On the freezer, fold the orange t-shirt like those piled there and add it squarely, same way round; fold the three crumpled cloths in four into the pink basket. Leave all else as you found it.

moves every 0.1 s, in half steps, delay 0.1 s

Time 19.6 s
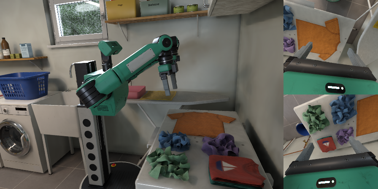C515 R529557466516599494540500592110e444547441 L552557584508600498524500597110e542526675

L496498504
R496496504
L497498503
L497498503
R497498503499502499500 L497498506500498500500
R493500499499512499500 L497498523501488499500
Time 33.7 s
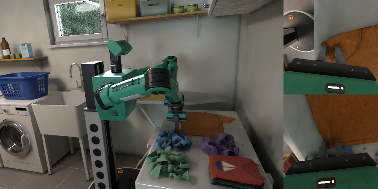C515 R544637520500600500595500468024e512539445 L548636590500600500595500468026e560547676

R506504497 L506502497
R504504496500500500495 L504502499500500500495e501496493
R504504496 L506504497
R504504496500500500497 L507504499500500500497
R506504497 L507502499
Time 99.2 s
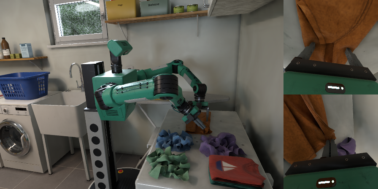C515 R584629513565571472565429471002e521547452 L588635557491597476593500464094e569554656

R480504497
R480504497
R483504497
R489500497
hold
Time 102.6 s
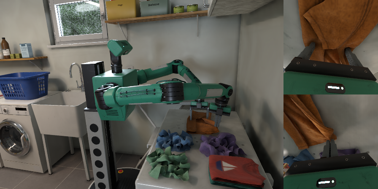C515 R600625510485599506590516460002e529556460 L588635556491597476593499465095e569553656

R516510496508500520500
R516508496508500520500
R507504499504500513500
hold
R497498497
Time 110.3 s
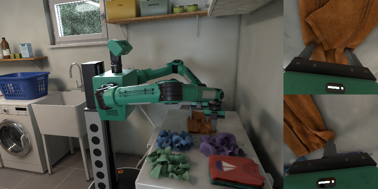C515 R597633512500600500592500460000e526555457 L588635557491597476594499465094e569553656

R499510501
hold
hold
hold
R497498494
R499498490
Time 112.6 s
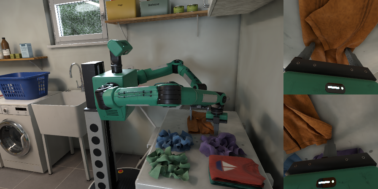C515 R597635504500600500592500460000e524557453 L588635557491597476594500465094e569553656

R499476496 L499474504
R499476496 L497470503
R499478496e500488503 L499470501e497486500
R496478496500498500510 L501472504500504500497e497486500
R482476501500484500500 L504480513501516499500
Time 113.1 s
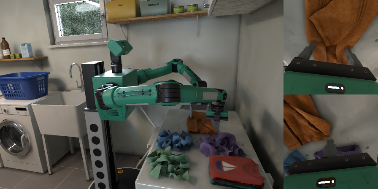C515 R598630503500600500592500460000e523554452 L588629557491597476594500465094e568551657

R463476506500470500520 L504486521501530496495
R452476508500462500500 L506488525501536493500
R451476507499460499510 L507488527504538493496
R452476508500460500500 L507490527504540493500
R453478507500462500510 L508490525503540494496e499500504
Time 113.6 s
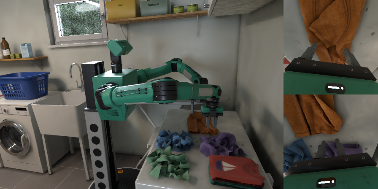C515 R589624504500600500599500484030e518550447 L590625562490597480582497443084e567550660

R453478507500462500500 L510490527503538494500e497498506
R452476508500460500510 L508488528504538493497e497496506
R451476507500460500500 L507488527503538492500
R451476507500462500510 L508488525501538493496
R453476507499462501500 L508490525503538494500
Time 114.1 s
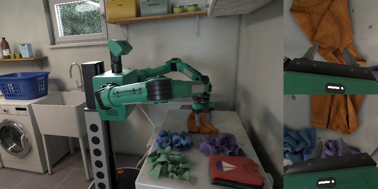C515 R577619506501600500598499520050e512548442 L593623569490599487556495418077e566550663

R453476507499462501510e483488489 L510488527504538493496
R452478508501462501500e482488487 L510488527504538493500
R452478508501460501510 L510488527503538494497
R452476508500460500500 L508488525503538494500
R453476507500462500510 L508490525503538494496e496496507
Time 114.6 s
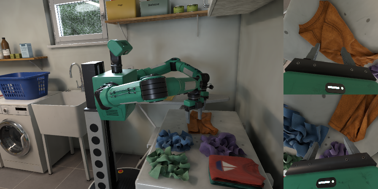C515 R565613508500600500585500553080e507545437 L596620576492599493524495403066e565550666

R453476507500462500500 L508488525504538493500
R452476506499462501510 L510488527503538492497
R451476507499462501500 L510488527501538493500
R452476508500460500510 L510488527503538494496
R452478508500460500500e484492490 L508490525503538494500e494496508
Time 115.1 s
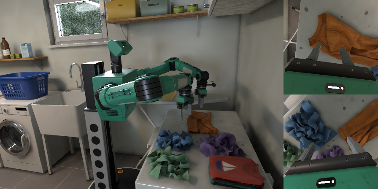C515 R553607510500600500562500579100e501543434 L599618583496600497489497401059e564549670

R456480507500464500500e486488494 L508490523503536494500
R470486504500478500500e493494499 L504492516501522496500
hold
L500498500
hold
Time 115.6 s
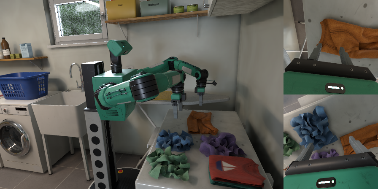C515 R544603511500600500540500592110e498542432 L601616588500600500466499406055e562548672

hold
hold
L496498501
R499498501 L496498501
hold
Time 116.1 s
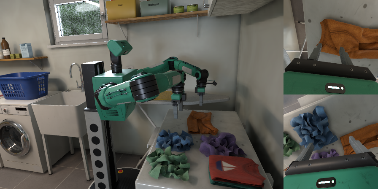C515 R545604511500600500541500591110e498542432 L601616587500600500466500406055e562548672

L497498500
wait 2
L501524501497504500496
L506552503493508501493
L508568503490510504500
L508562503490510504500
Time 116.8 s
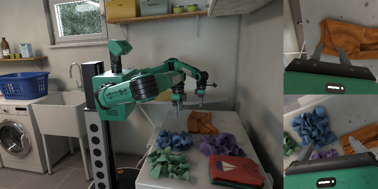C515 R545603511500600500541500591110e498542432 L601621588499600497464497407048e563552673

L503546503e504526501
L499528501497502500500e503510497
L497518500
L497518500
L499518501
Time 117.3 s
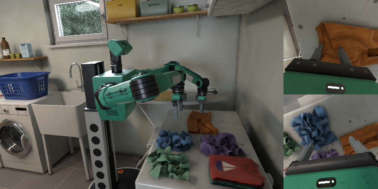C515 R545604511500600500541500591110e498542432 L603633588497600493460492409048e563558674

L499518501
hold
hold
hold
L497504497500500500492
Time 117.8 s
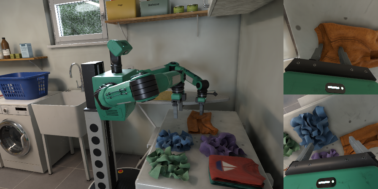C515 R545603511500600500541500591110e498542432 L603636588497600493460492409048e564559674

L496502493500500500490
L496502493501500501493
L494504494501500501490
L493502493
L493502493500500500492
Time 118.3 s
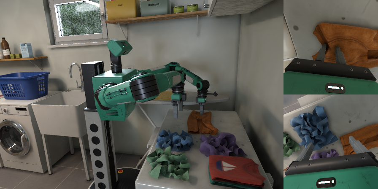C515 R545604511500600500541500591110e498542432 L602636587496600493460492409028e564559673

L494504492
L494504494501500499493
L493504493
L493504493500500500495
L494504492
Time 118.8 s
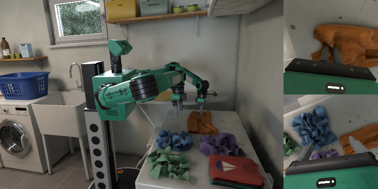C515 R545603511500600500541500591110e498542432 L601635585497600493460492409013e565559672

L493504493501500501495
L494504494
L496504496
hold
hold
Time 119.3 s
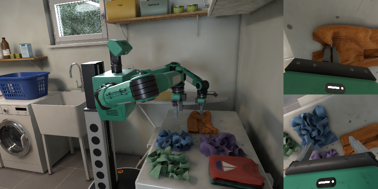C515 R545604511500600500541500591110e498542432 L601635583497600493460492409004e565559670

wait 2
L496498499
L497488500
L497478503
L499470504
L497476503
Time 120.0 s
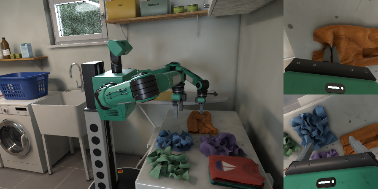C515 R545604511500600500541500591110e498542432 L601633583496600493460492409004e565559671

hold
hold
hold
hold
hold
R499498516500498500500 L501490510494498500500e494496511
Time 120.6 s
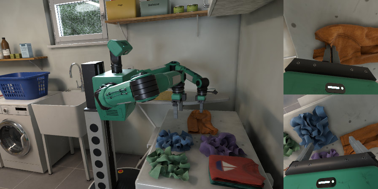C515 R545603511500600500541500591110e498542432 L600631583496600493460492409004e565558671

R501498530 L504480521490496501500
R504498538500498500500 L507474530487496504500
R504500538500498500500 L507476530487496504500
R503500537500496500500 L507476527487496504500
R503498537 L506474525489496503500
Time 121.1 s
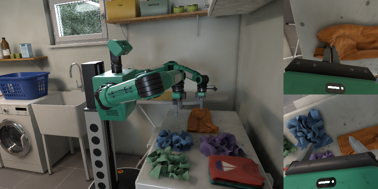C515 R546604519500600500539500592110e503541436 L602626589494599484463483409004e561557678

R503498537500498500500 L506474525489496503500
R504498535500498500500 L506476525489496503500
R506498537500496500500 L507476530489496503500
R506500540e528492531 L507478535490496504500e482500527
R504500541501496499500 L507478538492494506500
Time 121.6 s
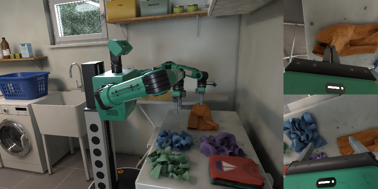C515 R548603528499600500536501593110e511540443 L605620596492596474467473410004e556559687

R504498541501496499500 L508476537493494504500
R504498541500496500500 L508476537493496504500
R506498540500496500500 L507476535493496504500
R506498540 L508478537492494503500
R506500540501496499500 L507478535492494503500
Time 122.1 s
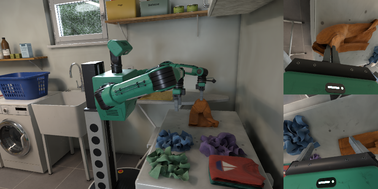C515 R550603539500600500533500594110e518538452 L607614606490594467472465411004e551559694

R504500541500496500500 L507482535
R507498541500496500500e524496538 L507486535e492496508
R507498541500496500500e523496537 L508488534
R506498540501494499500e521496538 L507486535
R506498540 L507486535
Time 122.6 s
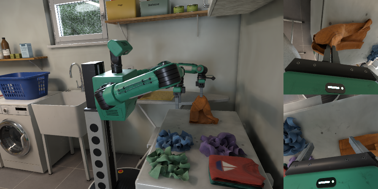C515 R552604550500600499530501595110e524537462 L610611616489593464474462411004e547559699

R507498541500496500500 L507486535
R507500541500494500500 L507488535
R507500541 L507488535
R506498540501496499500 L507486535
R506498537501496499500 L506486531
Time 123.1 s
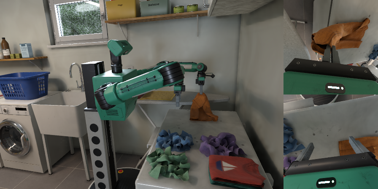C515 R554604561500600499526501597110e530537472 L613608626490593464474462411004e544560702

R503498523 L503492520
R500498508500498500500 L500496506
hold
hold
hold
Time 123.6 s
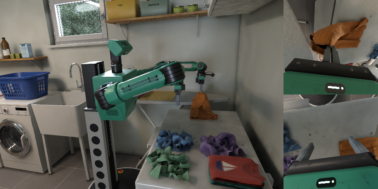C515 R555604566500600500524500597110e532537477 L614607629490593464474462411004e543560703

hold
R496498499
R496498496
hold
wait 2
R534508497500500500496
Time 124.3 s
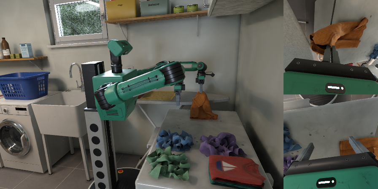C515 R555604565500600500524500597110e532537477 L614607629490593464474462411004e543560703

R568518494500500500493
R586526493
R586524493500500500496e516526521
R583524493
R582522494500500497496
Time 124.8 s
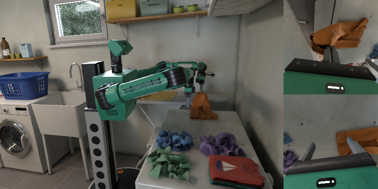C515 R574609564499600500524500597099e535543480 L614607629490593464474462411004e543560703

R583522493
R585522492500500497497
R583524493
R585524494500500500496
R585522494
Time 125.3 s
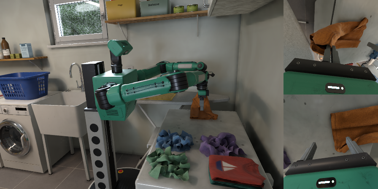C515 R596615563500600500523500597088e539551488 L614607629490593464474462411004e543560704

R578520493
R547512496
R516502499
hold
hold
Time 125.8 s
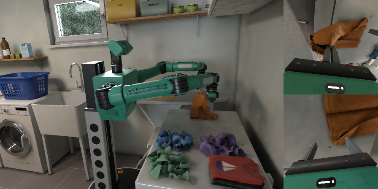C515 R610619562499600500524500597088e542557499 L614607629490593464474462411004e543560704

hold
hold
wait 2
R510510501500500500483
R524522504500500500467
R531530508
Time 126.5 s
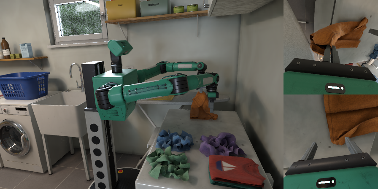C515 R611619562500600500524500597084e542557500 L614607629490593464474462411004e543560704

R531528508499500499476
R530528507
R527526504
R516524504501500499500
R504520501
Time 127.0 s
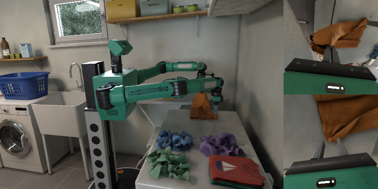C515 R619627565499600499523501597039e544565511 L614607629490593464474462411004e543560704

R497516497
R497516497
R496516499
R497516500
R497516497
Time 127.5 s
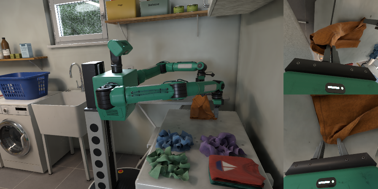C515 R620633565500600500523500597039e544568512 L614607629490593464474462411004e543560704

R497516497
R496510499
hold
hold
hold
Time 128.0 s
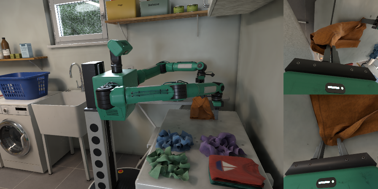C515 R620635565500600500524500597038e544569512 L614607629490593464474462411004e543560704

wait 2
R496502496500500500490
R494502494500500500490
R496502493500500500490
R496502493499500501490
R496502493499500501490
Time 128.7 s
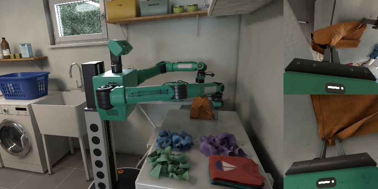C515 R620635564500600501524499597019e544569511 L614607629490593464474462411004e543560703

R496502493499500499491
R494502492
R494502492500500500497
hold
R497504497500500500504
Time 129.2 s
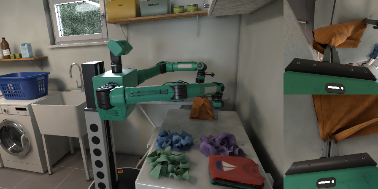C515 R620635563500600500524500597005e544569510 L614607629490593464474462411004e543560703

hold
R496502499500500500495
hold
R497502497
hold
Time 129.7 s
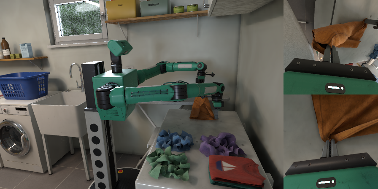C515 R620635563500600500524500597003e544569510 L614607629490593464474462411004e543560703

hold
hold
hold
hold
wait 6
R493490499496500490500
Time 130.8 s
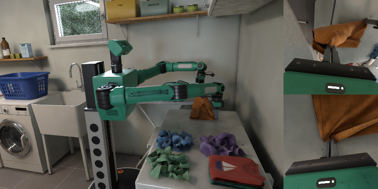C515 R620635563500600501524499597003e544569510 L614607629490593464474462411004e543560703

R492476500494500480500
R486466500494500475500
R483464503494500475500e494454469
R479468504493500476500e492456475
R477474506494500477500e492460480
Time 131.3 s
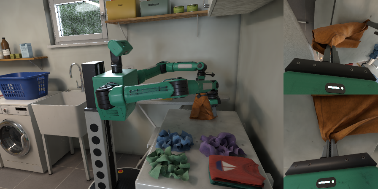C515 R618630563516599496524500597003e543561501 L614607629490593464474462411004e543560704

R473480507496500476500
R473484507496500476500
R472490506494500477500
R475494506494500477500
R475502506494500475500
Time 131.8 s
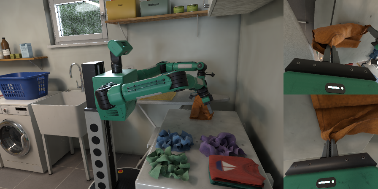C515 R612626565537593491524500597003e540550496 L614607629490593464474462411004e543560703

R477506506494500475500
R479510504494500477500
R483512503494500477500
R487518501494500475500
R490518501494500477500
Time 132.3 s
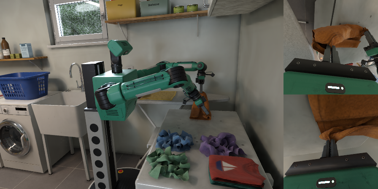C515 R607628566556582486524500597003e539545497 L614607629490593464474462411004e543560703

R493510501497500486500
R497502500
hold
hold
hold
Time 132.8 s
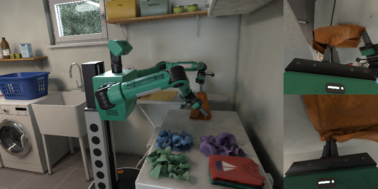C515 R606631567565575484524500597003e540546500 L614607629490593464474462411004e543560703

R497498497499500499510
R497498497499500499507
R497498500500500500505
hold
hold
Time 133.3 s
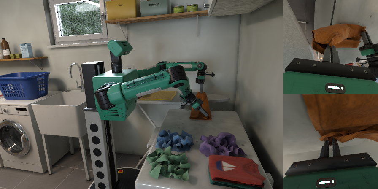C515 R606631567565574484524500597018e540546500 L614607629490593464474462411004e543560703

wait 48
R493494499
R486488500500500500503
R484484501
R484484501
R484484501
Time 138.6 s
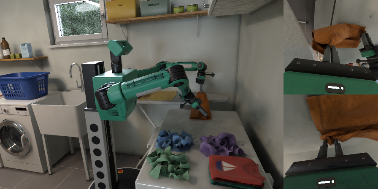C515 R604629567565575484524500597021e539544500 L614607629490593464474462411004e543560703

R479484504500500500518
R459476510501500504500
R438468517503500511516
R426462520504500513500
R424464520503500514516
